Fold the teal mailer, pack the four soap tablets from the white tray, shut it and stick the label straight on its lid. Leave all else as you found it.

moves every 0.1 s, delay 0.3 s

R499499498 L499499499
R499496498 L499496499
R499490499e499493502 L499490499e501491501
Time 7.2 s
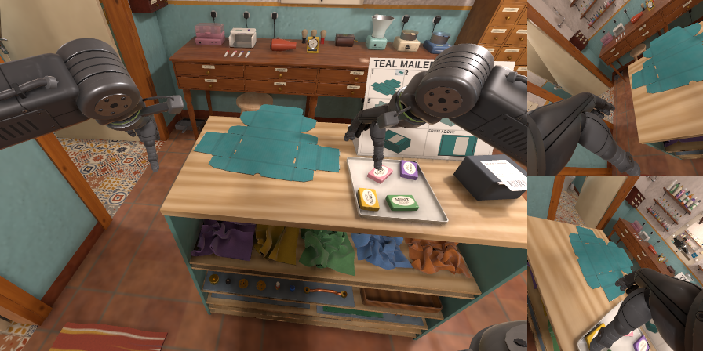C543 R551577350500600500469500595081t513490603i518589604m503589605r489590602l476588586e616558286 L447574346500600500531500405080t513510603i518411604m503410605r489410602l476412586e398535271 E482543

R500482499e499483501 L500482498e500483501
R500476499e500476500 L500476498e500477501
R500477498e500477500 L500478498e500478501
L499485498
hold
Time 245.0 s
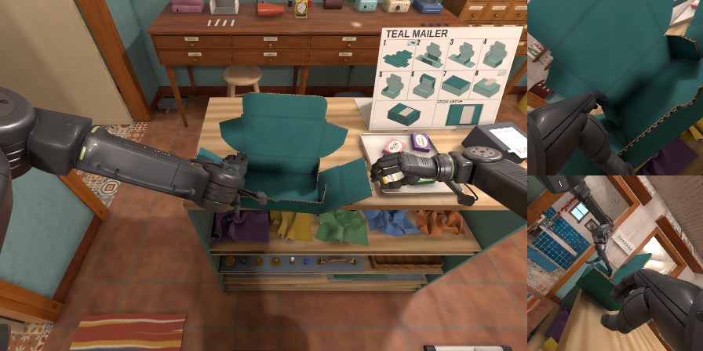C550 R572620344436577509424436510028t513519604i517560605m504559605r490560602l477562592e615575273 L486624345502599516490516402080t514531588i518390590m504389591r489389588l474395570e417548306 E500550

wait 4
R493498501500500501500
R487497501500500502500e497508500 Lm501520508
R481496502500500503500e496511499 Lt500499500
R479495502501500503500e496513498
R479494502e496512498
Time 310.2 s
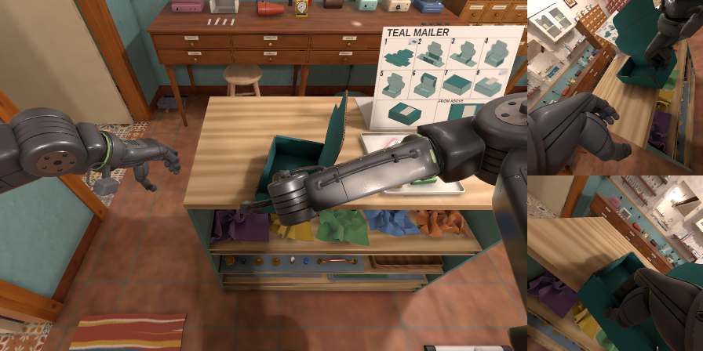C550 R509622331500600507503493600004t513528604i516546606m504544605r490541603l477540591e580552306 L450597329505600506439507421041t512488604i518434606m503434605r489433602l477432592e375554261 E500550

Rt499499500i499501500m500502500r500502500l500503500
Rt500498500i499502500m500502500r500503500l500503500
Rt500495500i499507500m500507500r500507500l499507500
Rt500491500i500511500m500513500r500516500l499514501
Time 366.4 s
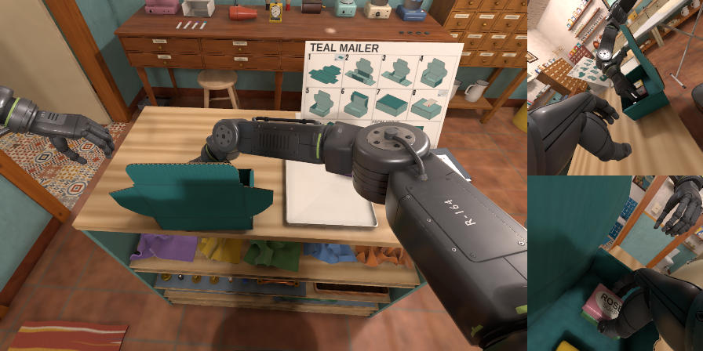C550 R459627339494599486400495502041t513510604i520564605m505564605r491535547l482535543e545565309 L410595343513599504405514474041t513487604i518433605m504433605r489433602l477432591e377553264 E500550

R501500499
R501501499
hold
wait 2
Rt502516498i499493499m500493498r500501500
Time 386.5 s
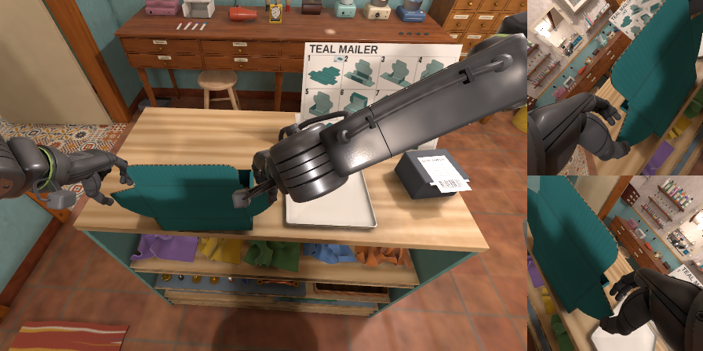C550 R502593319499600504469496595035t513515605i520563605m505563605r492534556l482533550e578517298 L432593319501600503469503405035t513485604i520437606m505437605r492466556l482467550e371551242 E500550

hold
hold
hold
hold
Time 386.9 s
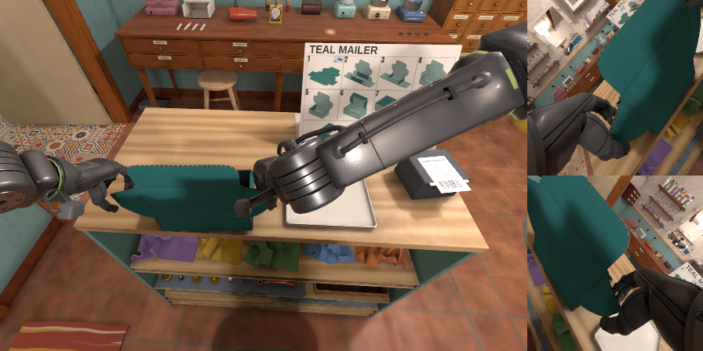C550 R502598319499600504469496595035t513515605i520563605m505563605r492534556l482533550e577519300 L432598318501600503469504405035t513485604i520437606m505437605r492466556l482467550e371552241 E500550

Rt500505500i500495500m500495500 Lt500496501i500506500m500505500
hold
Rt500505500i500495500m500495500 Lt500495500i500506500m500505500
Rt500504500i500495500m500495500 Lt500494500i500506500m500505500
Rt500504500i500495500m500495500 Lt500494500i500506500m500505500
Rt500504500i500495500m500495500 Lt500495500i500506500m500505500
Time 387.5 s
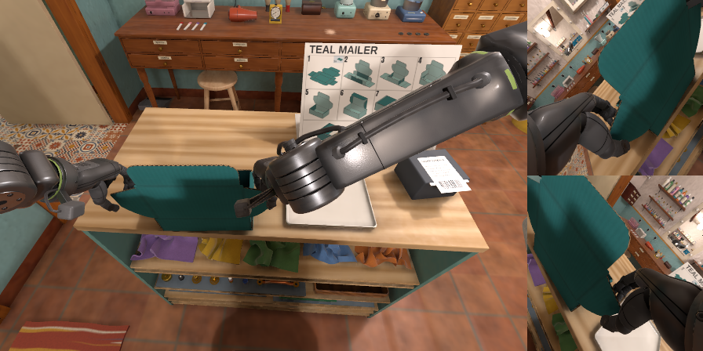C550 R502598319499600504469496595028t513519605i520560605m505559605r492534556l482533550e577519300 L432598318501600503469504405028t513482605i520441606m505441605r492466556l482467550e371552241 E500550

Rt500504500i500495500m500495500 Lt500495500i500506500m500505500
Rt500504500i500495500m500495500 Lt500495500i500506500m500505500
Rt500505500i500495500m500495500 Lt500495500i500507500m500505500
Rt500505500i500494500m500495500 Lt500494500i500507500m500505500
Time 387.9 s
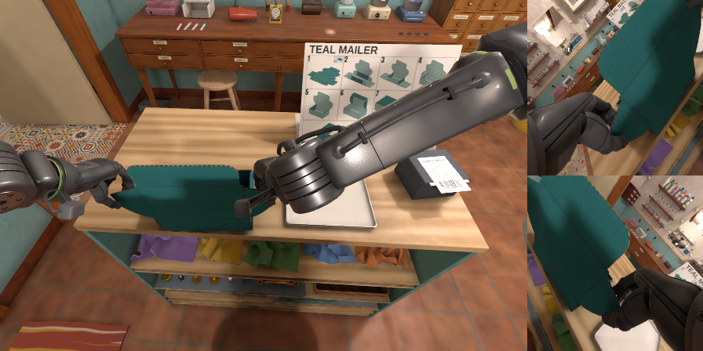C550 R502598319499600504469496595017t513523605i520554605m505553605r492534556l482533550e577519300 L432598318501600503469504405015t513475605i520448606m505447605r492466556l482467550e371552241 E500550

Rt500505500i500494500m500495500 Lt500494500i500502499m500505500
Rt500505500i500494500m500495500 Lt500498499i499502499
Rt500508497i499495498m500496498r500500499l500500499 Lt502480491i497512495m500507495r500500499l500500499
Rt503526488i496487494m499490493r500500498l500500498 Lt505464479i494520490m499514490r500500497l500500498
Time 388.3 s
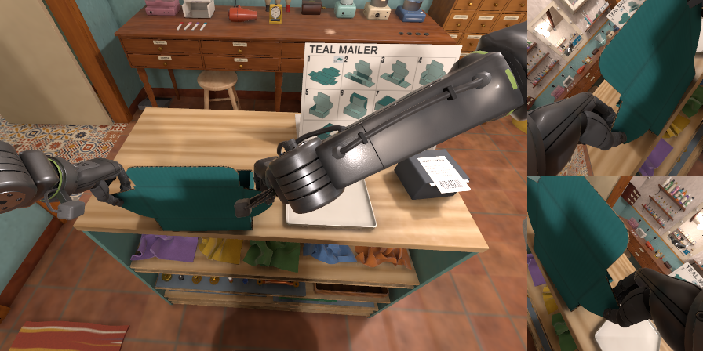C550 R502598319499600504469496595006t513529605i520547606m505547606r492534556l482533550e577519300 L432598318501600503469504405004t513471605i521454607m505453606r492466556l482467550e371552241 E500550

Rt506539474i494480488m499484487r500500497 Lt507456467i492525485m498517486
Rt507541470i494477486m499482486l501500498 Lt507457468m498515489r500500497l501500498
Ri494476485m500482487r500500498l501500498 Li491525485m498516489l501499498
Ri494477486r500500498 Lt506458469r500500498
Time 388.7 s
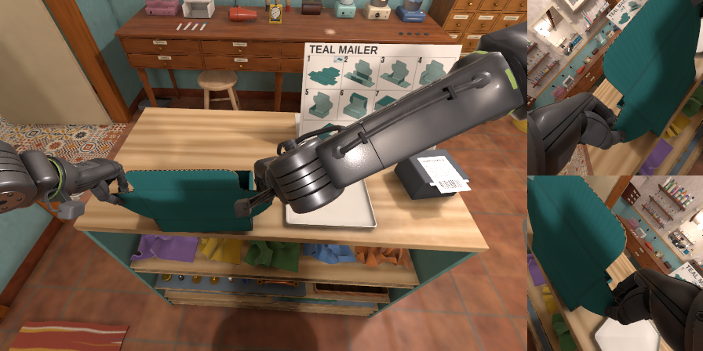C550 R502598319499600504469496595000t513532604i520545606m504542604r492534555l482533549e577520300 L432598318501600503470504405000t514468604i521457606m505459603r492466554l482467549e371552241 E500550

Rr500500498l500500498 Lr500500498l500500498
Rr500500498l500500498
Lr500500498l500500498
Rt505539471r500500498l500500498
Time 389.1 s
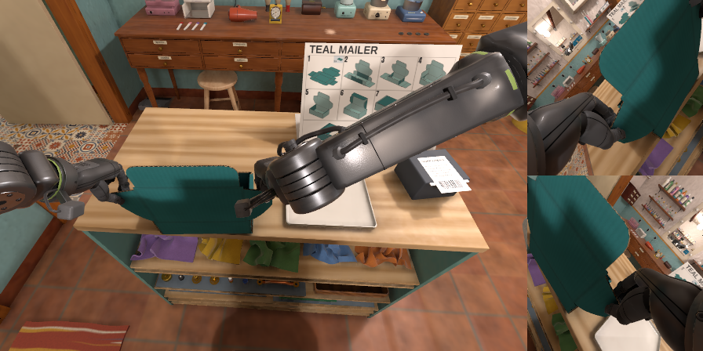C550 R502598319499600504469496595000t514534604i520544605m505542604r492534552l483533547e577520300 L432598318501600503470504405000t514467604i521457606m505459603r492466551l482466547e371552241 E500550

hold
R500499501500494500500 L502499502500506500500r500499499l500499498
R499499506501484501500m498482488r500501499l500501499 L503499507501516500500
R498499510502474501500 L505498512502526499500
R497498513503468502500 L506498515503533499500r499499499
R495499516502465503500e519501492 L508498518503536497500
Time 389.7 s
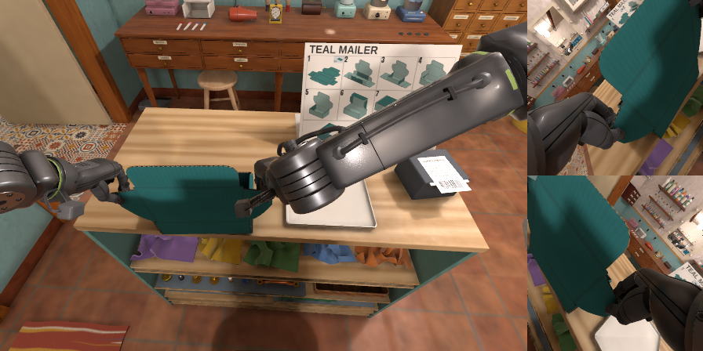C550 R502598319499600504469496595000t514534604i520544605m505542604r492533549l482533544e577520300 L432598318501600503469504405000t514467604i521457606m505459603r492466549l482466544e371552241 E500550

R492500518501464504500r499501499l500501499e511497493 L510499520501536496500
R490500521499464505500e502494496 L512500522500536494500
R489501521498465506500e492492499 L513500523499534494500
R488501521498468507500e487494503 L514501521499533493500e511500542
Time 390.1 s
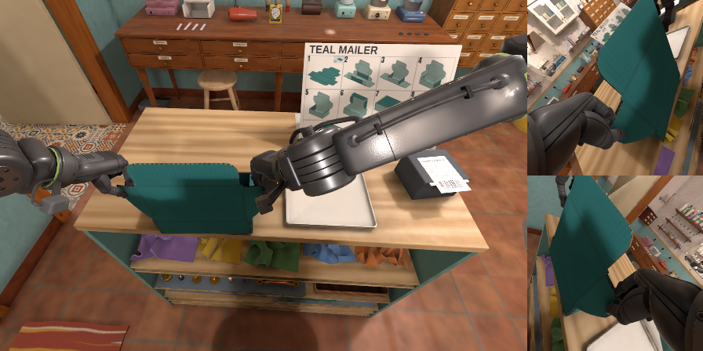C550 R501598323497600505442494581000t514534604i520544605m505542604r492534548l482534543e583521298 L433598323503600504442505418000t513467604i521457606m505459603r491465548l482465543e371552244 E500550

R486501519498472509500e496515509 L515501517498529493500
R486501516498475509500e510544514 L515501513497526493500i492523486m498518487r500499499
R486502513497476510500e517569517 L516502511496525492500
R486503511495472510500e513582517 L518503511494528491500
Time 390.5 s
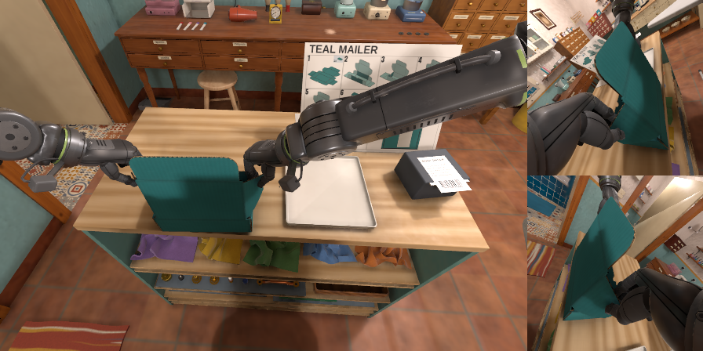C550 R497598328492600499417494555000t514534603i520543605m505542604r491535547l482535543e583518297 L437598329510600501417509444000t512467604i520458605m505458604r491465548l482465543e374552255 E500550

R484504508493469511500i494479487m498480485r500501499 L520503509493531490500i493521488m498521485
R479501501492466511500 L525501501493534491500
R475499491492466510500 L527499492493533492500
R475496483493471509500 L527497485493528493500t513459470i494517489m498523483
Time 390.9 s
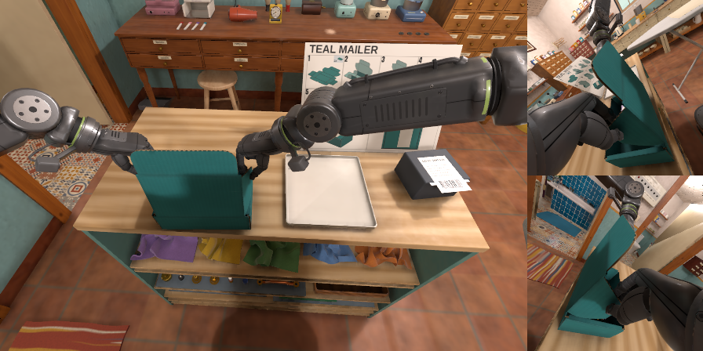C550 R492599333484599493406487531000t513534603i520543605m505543605r491535547l482535543e585533302 L441599333517598493406514469000t510467604i520460605m505456604r491464547l482465543e377553266 E500550

R478497480493477507500 L524498482493522495500
R481500485493484505500t509538472i495482489m498476483 L521501486493516496500t516459470i495513492m497525482
R484502490494488503500i495485491m497474482 L519503491494511498500i496511494m497525481
R486503494495491502500t514538472i497488493m497474481 L517504494495508498500t519459469i497509495
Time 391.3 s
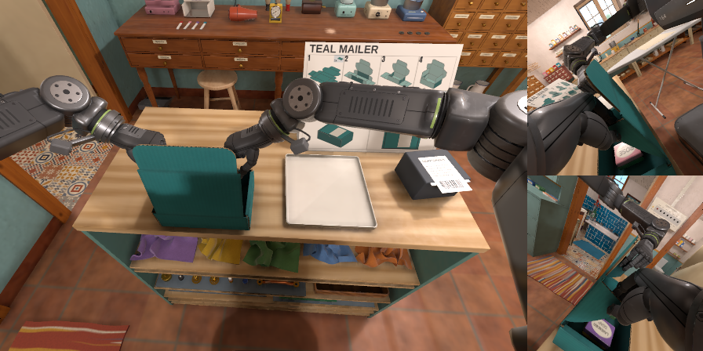C550 R487599333480596481402480503000t511534603i520541604m505545605r491536547l482535542e580552306 L447599333521596481402521497000t506466603i519463604m505455605r491464547l482465543e384556277 E500550

R489502494497493501500i497491495m497474481 L514503495497507499500i498506497m497525480
Rt517537473i497490493m497479485 Lt517460472i496512492m497520487
R493502496
hold
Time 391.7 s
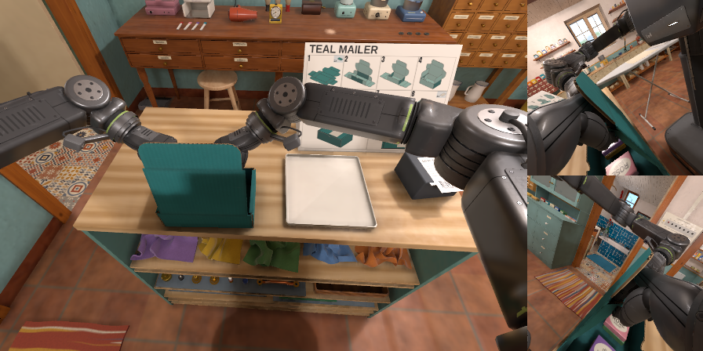C550 R481599329479593470404474487000t502536601i517532600m506544605r491536547l482535542e574557308 L453599329521593471404526513000t502465602i517469601m506456604r491464547l482465543e388557283 E500550

L507503498
hold
hold
hold
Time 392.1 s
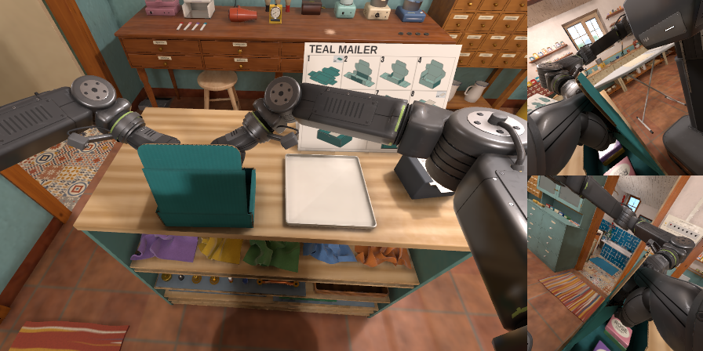C550 R480599329479592468405473484000t499536600i516530599m506541604r491536547l482535542e572559309 L454599328521593469405527516000t498464601i516472599m505459603r491464547l482465543e389558284 E500550

R503505506502507501500e506498499 L501505508501495500500
R510507515503515502500 L495507518501489499500
R518509522503522502500 L490509527502483498500e498501497
R522510525503525503500t520535476 L486510529502480497500
R523510522502526505500 L485511526502477494500t521464475i496511492m498518487
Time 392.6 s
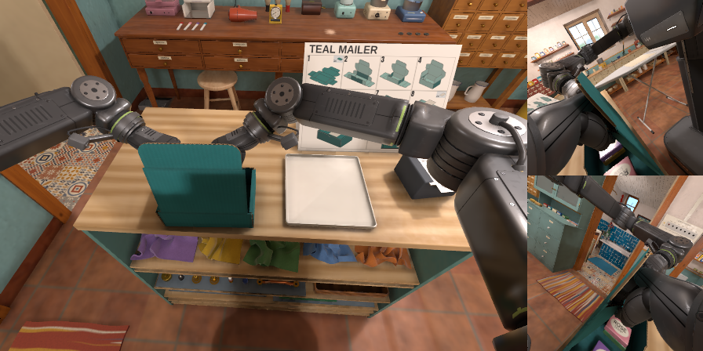C550 R480599329478592468405473486000t498537600i516530599m505541603r491536547l482535542e572558309 L454599329522592469405527515000t498464600i515473599m505460602r491464547l482465543e389558284 E500550

R521511517501527508500t520532478i497488491m497479485 L485512520501475492500t520466476i495513490m497520486
R518512513500527511500 L485513515500474489500i494516488
R516514511499526512500i495484488 L486516513498474489500
R514520514493523509500e518515489 L487521515493476492500e495520487
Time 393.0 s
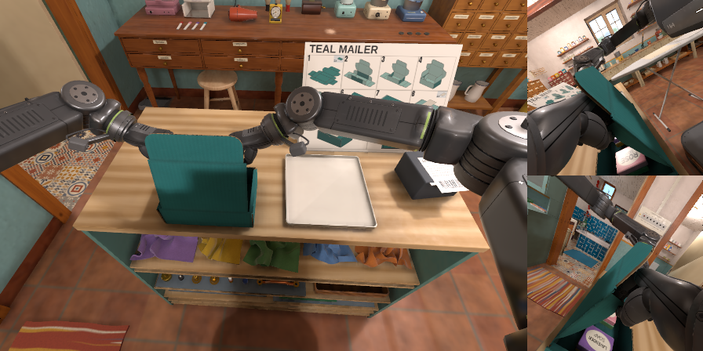C550 R485601337466592478406468512000t498539599i518535601m506543604r491536547l482535542e581558306 L451601338532591476405532494000t498461600i517468602m505457604r491464547l482465543e388559283 E500550

R512526516487519506500 L489527518486480496500t521466477i493518486e505524500
R510530516482512503500i495482487 L490532517482487498500
R507530514482506501500 L491532514481493499500
R505522508486502500500t520533478i494480485 L493525508486497500500i493520485m497519486
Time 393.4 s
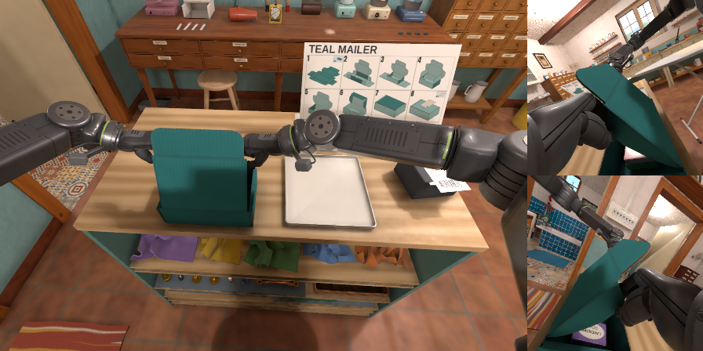C550 R488605342451586486417459538000t499539599i518537602m506543605r491536547l482535542e589562301 L448605343547587483414540468000t498461600i518466602m506457604r491464547l482465543e384562277 E500550

R503513503 L495516503
Li492522484
hold
Rt519533478i494478484m497479485
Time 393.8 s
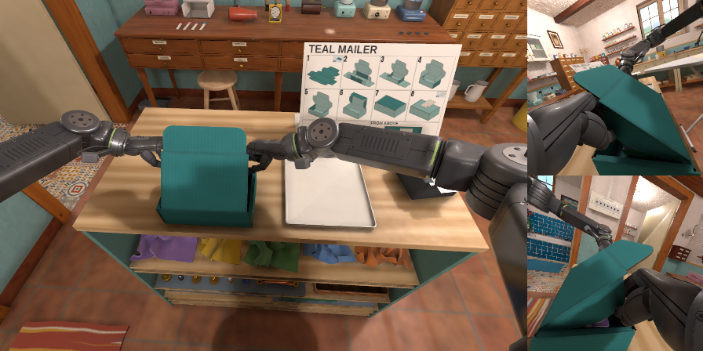C550 R490613346448582475421467552000t499538600i519538603m506543605r491536547l482535542e587567301 L447612347549582471417533454000t499462600i518465603m506457604r491464547l482465543e388568281 E500550

Li492523482
Rt515527486i495483489m498484490 Lt516473486i494518488m498515491
Rt505510497i498494497m499494497 Lt506490497i498506497m499505497
Rt500499500i500501500m500501500 Lt501500500i500499500m500499500
Ri501501500 Lt500500499i500499500
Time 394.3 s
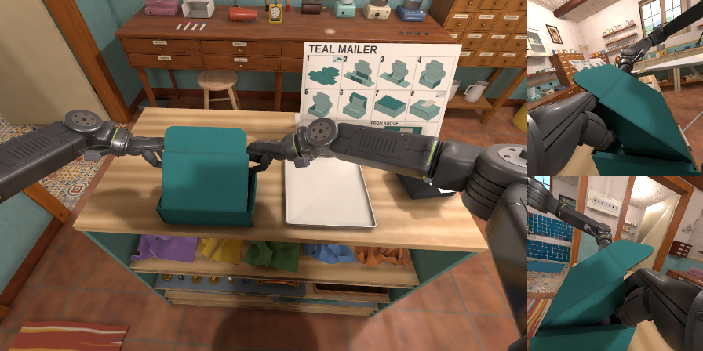C550 R490614346449581473422468553000t499538600i518538603m506543605r491536547l482535542e586568301 L447613348548582469417531453000t499462600i518465603m506457604r491464547l482465543e389569282 E500550

Rt501499499i501501499m500502499 Lt501500500i500499500m500498500
Rt501499500i500501500m500502500 Lt501501500i500499500m500498500
Rt503495501i501506501m500506500r500499501l500499501 Lt503505501i501493500m500494500r500501501l500500501
Rt510487503i501514501m500510500l501498502 Lt510513502i502485500m500489500l501502502
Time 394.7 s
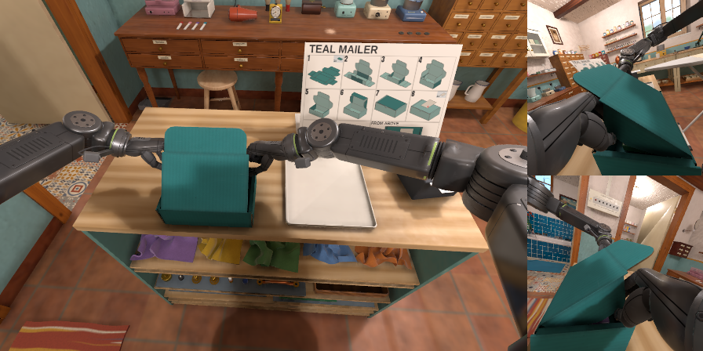C550 R491614346449582473421468553000t498535600i519541603m506545605r491536547l482535542e587568301 L446614347548582470417531453000t498465601i519462604m506455605r491464547l482465543e390569282 E500550

Rt512488504i501513502r500500504l500499503 Lt513513503i501482500m500491500r500501505l500501503
Rt509493502r500499504l501498504 Lt509507502i500489501r500501504
Rt505498501r500499506l500499505 Lt505502501i500496501l500501505
Lm499500501r500501503
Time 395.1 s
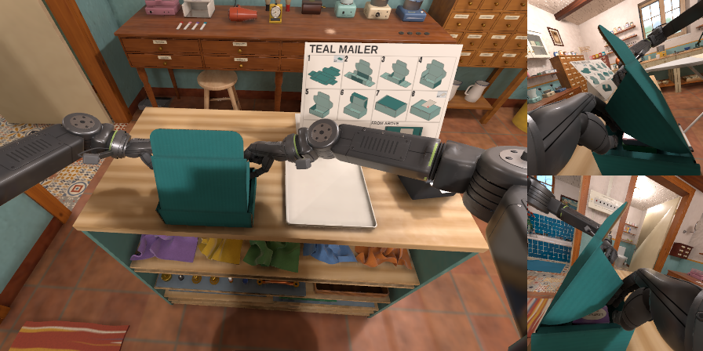C550 R491614345449582473421467552007t502530602i520547604m506552605r491535547l482534543e587568301 L446614347549582470418533454006t502471602i520454604m506449604r491465548l482466543e389569281 E500550

Rr500500503 Li500501501
Rl501500501
Rr500500501 Lr500500502
hold
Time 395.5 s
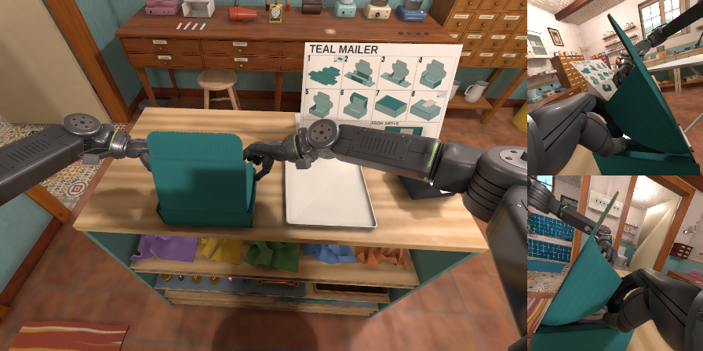C550 R491614345449582473421467552021t512523604i520556605m506556605r492534554l482533549e587568300 L446614347549582470418533454022t512478604i520443605m506444605r491466552l482468548e389569281 E500550

Ll501500501
R503498502 L499497502
R512486515 L491486516
R523475528502500500500 L481474530502500500500
R532471526509498497500 L473471530509502502500
R536475515517497494500e519480494 L469475520517505505500
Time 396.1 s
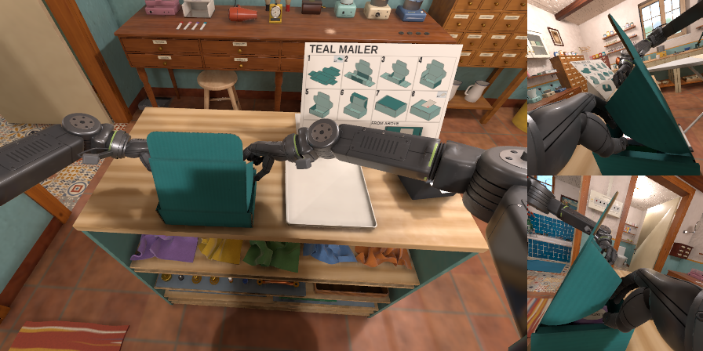C550 R491614346449582473421467552021t512522604i520556605m506556605r492534555l482533550e587568300 L446614347549582470418533453021t512478604i520444606m505444605r492466555l482468550e390569281 E500550

R537480503524495492500 L467480508525507507500
R537484496528495490500 L465484501529508508500e487488489
R537485494529494490500 L464485499530508508500
R535487494528494490500 L466487499528508508500
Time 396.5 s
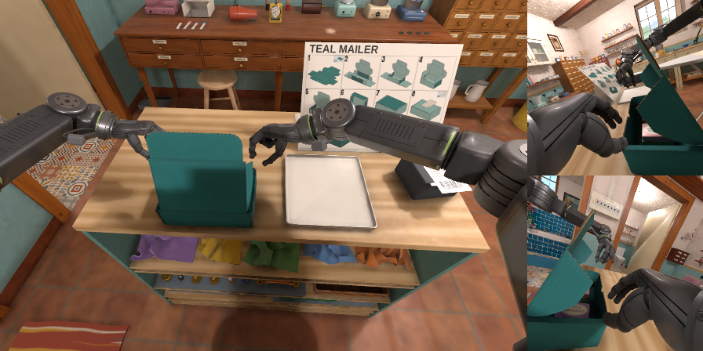C550 R498607353451584478420466549021t512523604i520556605m506556605r492534555l482533550e590565299 L439607355548584475417535457021t512478604i520444606m505444605r492466556l482468550e393567285 E500550

R526491496521495493500 L476491499521506506500
hold
R507498498505499498500
hold
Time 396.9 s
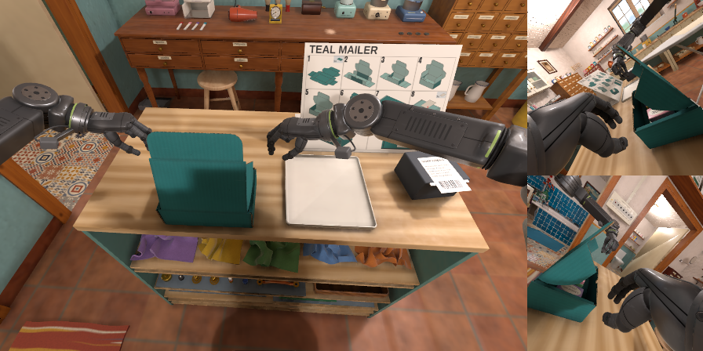C550 R511603353462592505413462531021t512522604i520556605m506556605r492534555l482533550e600559295 L427603357539592501410538478021t512478604i520444606m505444605r492466556l482468550e388564281 E500550

L500499499
hold
hold
hold
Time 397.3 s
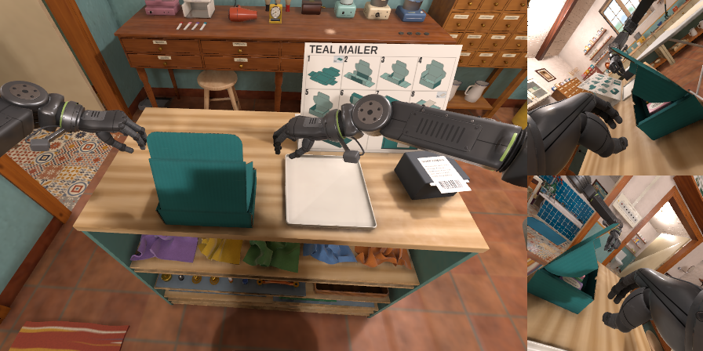C550 R514602353464593511412462527021t512522604i520556605m506556605r492534555l482533550e603558292 L424602357537593507409537482021t512478604i520444606m505444605r492466556l482468550e387563279 E500550

Lt501501501i500497500m500499500
Lt500513502i501483500m501490501r500500503l500500501
Lt500533498i500468496m500476499r499492525l500499513
Lt499543490i498457488m499457491r497462541l497483533
Lt499538485i497464485m498461488r498430528l493447531
Lt500523486i498478488m498471487r499432504l491431505
